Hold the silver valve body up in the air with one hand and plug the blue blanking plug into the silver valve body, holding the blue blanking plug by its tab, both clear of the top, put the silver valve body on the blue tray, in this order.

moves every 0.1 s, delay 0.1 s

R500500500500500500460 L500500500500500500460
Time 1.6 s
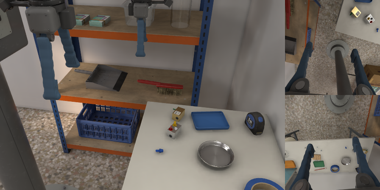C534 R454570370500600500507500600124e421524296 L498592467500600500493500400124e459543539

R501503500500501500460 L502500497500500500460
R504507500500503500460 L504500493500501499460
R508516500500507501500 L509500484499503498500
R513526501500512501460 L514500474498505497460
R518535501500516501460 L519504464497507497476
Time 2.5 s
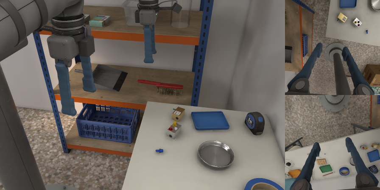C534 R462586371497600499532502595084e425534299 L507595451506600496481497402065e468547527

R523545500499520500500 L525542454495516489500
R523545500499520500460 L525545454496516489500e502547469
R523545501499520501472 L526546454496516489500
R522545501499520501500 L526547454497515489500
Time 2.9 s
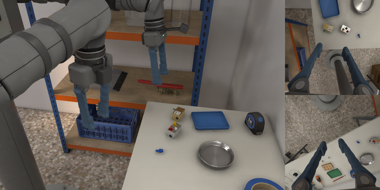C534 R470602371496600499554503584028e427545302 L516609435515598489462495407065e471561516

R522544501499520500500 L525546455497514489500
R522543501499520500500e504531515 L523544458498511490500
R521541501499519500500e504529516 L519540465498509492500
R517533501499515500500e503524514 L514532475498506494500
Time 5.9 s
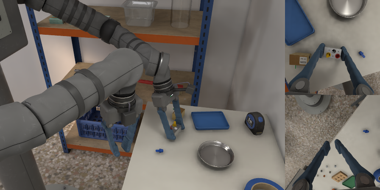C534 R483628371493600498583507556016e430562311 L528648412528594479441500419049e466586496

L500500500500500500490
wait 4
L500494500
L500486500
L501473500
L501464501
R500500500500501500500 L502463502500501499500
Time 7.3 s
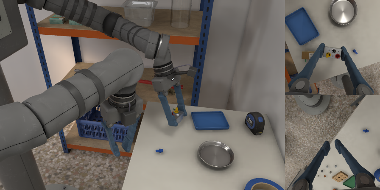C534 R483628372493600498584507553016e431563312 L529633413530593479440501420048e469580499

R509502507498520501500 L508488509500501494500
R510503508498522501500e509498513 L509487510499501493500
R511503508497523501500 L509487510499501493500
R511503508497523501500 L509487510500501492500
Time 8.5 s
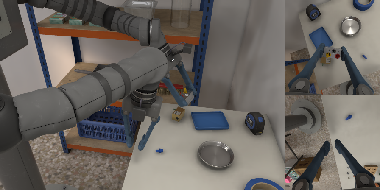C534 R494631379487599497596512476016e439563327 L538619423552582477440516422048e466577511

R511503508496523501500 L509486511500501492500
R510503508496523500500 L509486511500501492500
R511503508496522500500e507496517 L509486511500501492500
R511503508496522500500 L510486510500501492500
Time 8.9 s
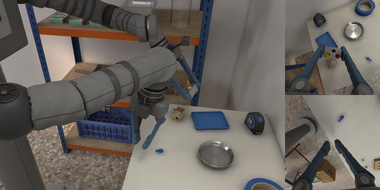C534 R498632382484599496585512449016e442562333 L542614426560577476441522423048e465576515

R511502508496522501500 L509486510500501493500
R510503508496523501500 L509486510501501493500
R510502508495523500500 L509485510501501492500
R510503508495523500500e506497522 L509485511501501492500
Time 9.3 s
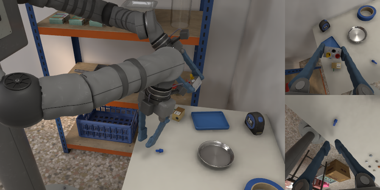C534 R501633385482598496568510427016e445561340 L545609430566571476442528424048e464575519

R511504508495523500500e506495523 L509486510500501492500
R511508508495523500500 L508488509500501493500
R511513508495522500500 L507489508500500494500
R509520507495519500500 L506491507500500495500
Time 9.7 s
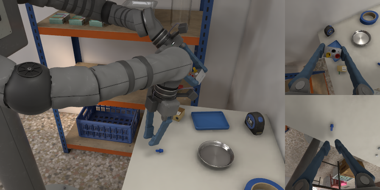C534 R505634388480598496544505411016e447560349 L548604434572565475444534425048e462575522

R508523506496516500500 L505492505500500496500
R505520504497511500500 L503495503501500497500
R503514502 L502496502
R502507501
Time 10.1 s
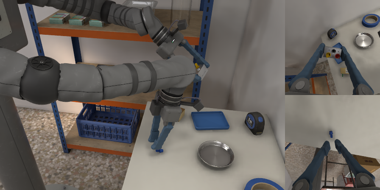C534 R508641390478597495525501403016e447562360 L550601436575561476446537425048e461574524

hold
hold
hold
hold
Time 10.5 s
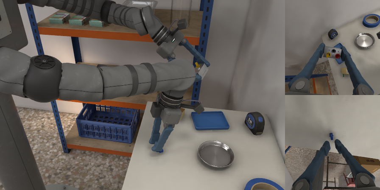C534 R508643390479598495523500403016e447563362 L550601436576561476446538425048e461574524

R498501499500501500497
R497503499
R497506499
R498508500
R499511500
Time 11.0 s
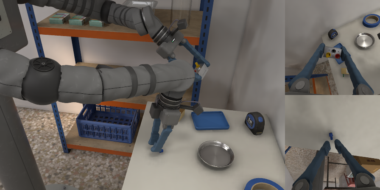C534 R508644390479598495522500403013e447564360 L550601436576561476446538425048e461574524

R500512500
R500512500
R500510500
R500508500
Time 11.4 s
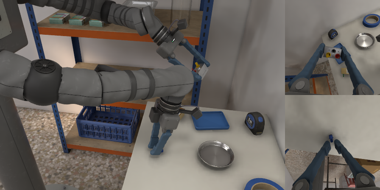C534 R508648390478598495522500403013e446566362 L550601436576561476446538425048e461574524

R501505500
R500503500
hold
R500501500
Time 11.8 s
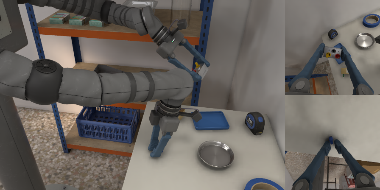C534 R508650390478598495522500403013e446566364 L550601436576561476446538425048e461574524

hold
hold
R500500501
R500500501500500500496
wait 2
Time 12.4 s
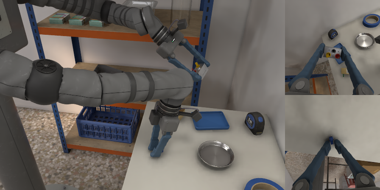C534 R508650390479598495523500403013e446566364 L550601436576561476446538425048e461574524

hold
R500500500500500500492
hold
hold
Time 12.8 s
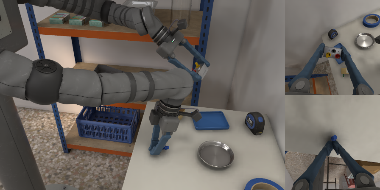C534 R508650390479598495523500403000e446566364 L550601436576561476446538425048e461574524

hold
hold
hold
hold
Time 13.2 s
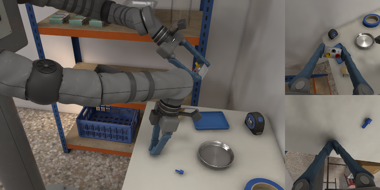C534 R508650390479598495523500403000e446566364 L550601436576561476446538425048e461574524

hold
hold
hold
hold
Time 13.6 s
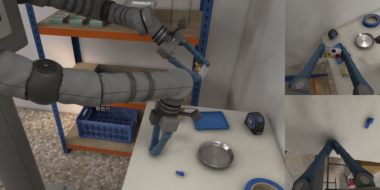C534 R508650390479598495523500403000e446566364 L550601436576561476446538425048e461574524

R500495500500500500516
R500490499500501500500
R503484495500503499500
R507483490500506497500
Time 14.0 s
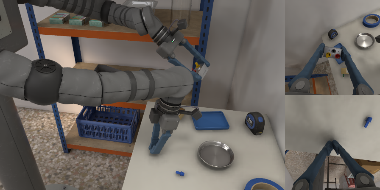C534 R508648390479598495522500402000e446566363 L550601436576561476446538425048e461574524

R513487482500510495500
R518493474500514494500
R521499469500517493500
R523501468500519493500
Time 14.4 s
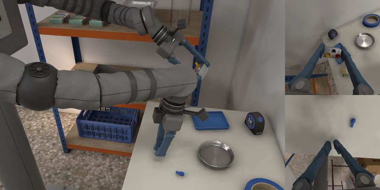C534 R512644383484599497509499400016e446564356 L550601436576561476446538425048e461574524

R522502468501519493500
R521502471501517493500
R516502476501513494500
R511501484500509496500
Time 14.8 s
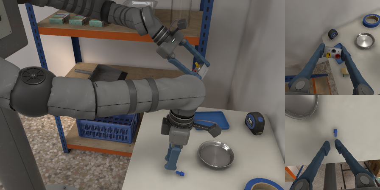C534 R519644373491600500489499401016e446564351 L550601436576561476446538425048e461574524

R506500492
R503500496500502499500
hold
hold
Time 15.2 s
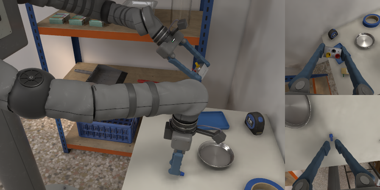C534 R522644369494600501481500402016e446564350 L550601436576561476446538425048e461574524

hold
R500501501499501500497
R499503502499502500500
R499507502
R499510501
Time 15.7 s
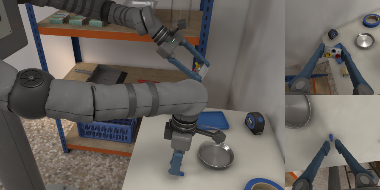C534 R522645369495600501480500402016e446564350 L550601436576561476446538425048e461574524

R500512500500501500500
R500511500
R500509500
R500507500
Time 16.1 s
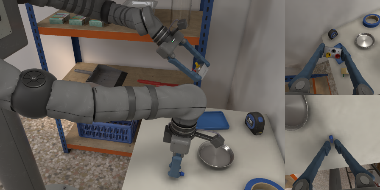C534 R522649370495600501479500402013e446566352 L550601436576561476446538425048e461574524

hold
hold
hold
R500500500500500499496
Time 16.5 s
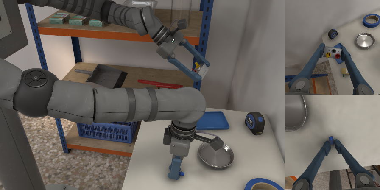C534 R522650370495600501478500402013e445566353 L550601436576561476446538425048e461574524

hold
hold
hold
hold
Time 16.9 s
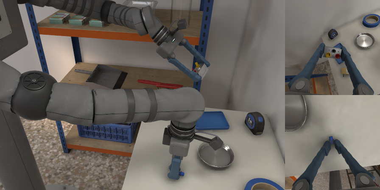C534 R522650370495600501479500402009e445567352 L550601436576561476446538425048e461574524

hold
hold
hold
hold
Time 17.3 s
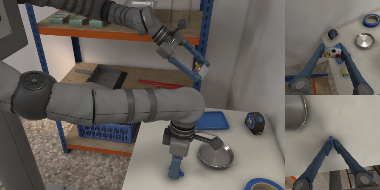C534 R522650370495600501478500402008e445567352 L550601436576561476446538425048e461574524

R500500500500500500503
R500500500500500500503
R500500500500500500503
hold
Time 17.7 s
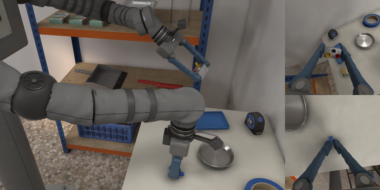C534 R522650370495600501478500402011e445567352 L550601436576561476446538425048e461574524

R500500500500500500496
hold
hold
hold
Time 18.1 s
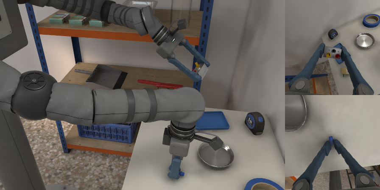C534 R522650370495600501478500402007e445567352 L550601436576561476446538425048e461574524

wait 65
R500500500500500500506
hold
hold
hold
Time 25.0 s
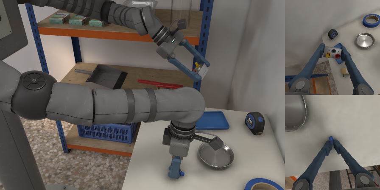C534 R522650370495600501478500402007e445567352 L550601436576561476446538425048e461574524

hold
R500500500500500500497
hold
hold
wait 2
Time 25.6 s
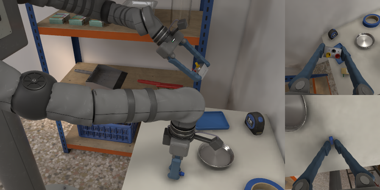C534 R522650370495600501478500402012e445567352 L550601436576561476446538425048e461574524

hold
hold
hold
hold
R500500500500500500490
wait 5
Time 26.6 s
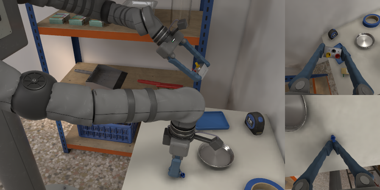C534 R522650370495600501479500402000e445567352 L550601436576561476446538425048e461574524

hold
hold
hold
hold
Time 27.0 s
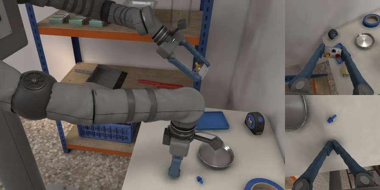C534 R522650370495600501479500402000e445567352 L550601436576561476446538425048e461574524

hold
hold
hold
hold
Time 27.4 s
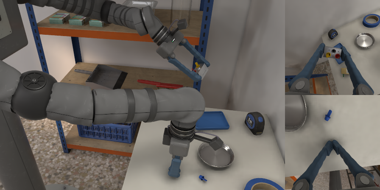C534 R522650370495600501479500402000e445567352 L550601436576561476446538425048e461574524

hold
hold
hold
R500494500500500500512
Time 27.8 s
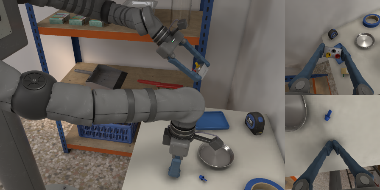C534 R522650370495600501479500402000e445567352 L550601436576561476446538425048e461574524

R501489500
R504483498499503499500
R507482497499506497500
R513486495498511494500
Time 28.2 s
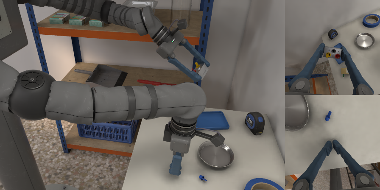C534 R523646369496600500477499403011e445565350 L550601436576561476446538425048e461574524

R518492493497515492500
R522497493497518491500
R523500492497519490500e501497502
R523500491498520489500
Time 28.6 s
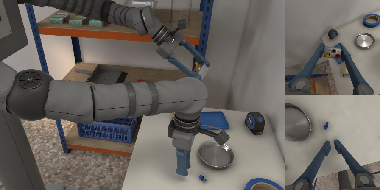C534 R528643367504600498462499407012e445564349 L550601436576561476446538425048e461574524

R524500490498520488500
R524500491499519488500e500499501
R524501492499519488500
R523500492500518488500
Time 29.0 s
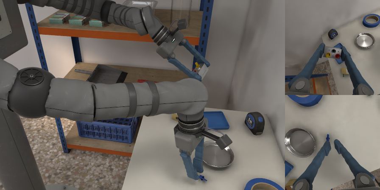C534 R536644364516598493441504419012e446564350 L550601436576561476446538425048e461574524

R521501492500517489500
R516500494501513491500
R511500496501509494500e501498501
R507500497500505496500
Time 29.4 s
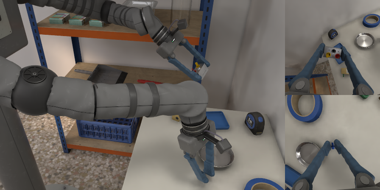C534 R544644361527595488426513434012e446564352 L550601436576561476446538425048e461574524

hold
hold
hold
R500501500500499500500
R500503500
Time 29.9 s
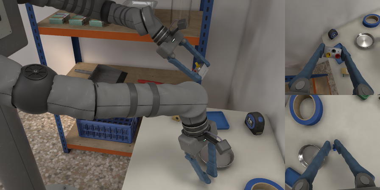C534 R545644361529595487424515436012e446563352 L550601436576561476446538425048e461574524

R500507500500499500500
R500510500
R500511500
R500511500
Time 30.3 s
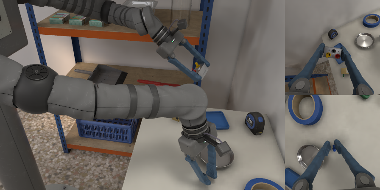C534 R545646361530595488425515436012e446564354 L550601436576561476446538425048e461574524

R500509500
R500506500
R500503500
hold
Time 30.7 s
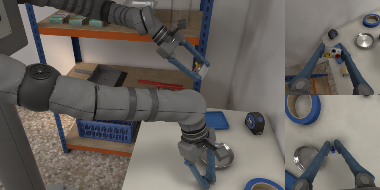C534 R545649361529595488425515436012e446565357 L550601436576561476446538425048e461574524

hold
R500501500500500500497
hold
hold
hold
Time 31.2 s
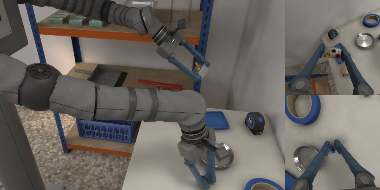C534 R545649361530595488425515436012e446565357 L550601436576561476446538425048e461574524

hold
hold
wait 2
R501501500
hold
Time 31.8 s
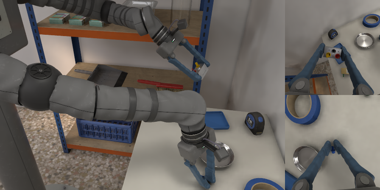C534 R545649361530595488425515436008e446565357 L550601436576561476446538425048e461574524

hold
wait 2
R500501500500500500503
R500501500500500500503
R500501500500500500503
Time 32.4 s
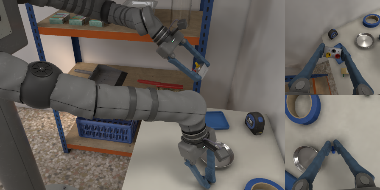C534 R545649361529595488425515436008e446565359 L550601436576561476446538425048e461574524

R500501500500500500503
R500501500500500500503
R500502499500500500496
hold
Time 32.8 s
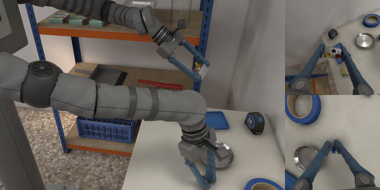C534 R545649361529595488425515436006e446565359 L550601436576561476446538425048e461574524

hold
R500500500
hold
hold
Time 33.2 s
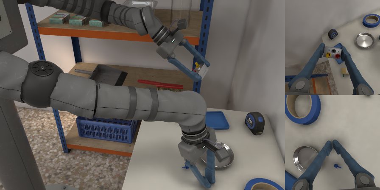C534 R545650361529595488425515435003e446565360 L550601436576561476446538425048e461574524

hold
R500495500500500500519
R500489500500499500500
R499484501499496501500
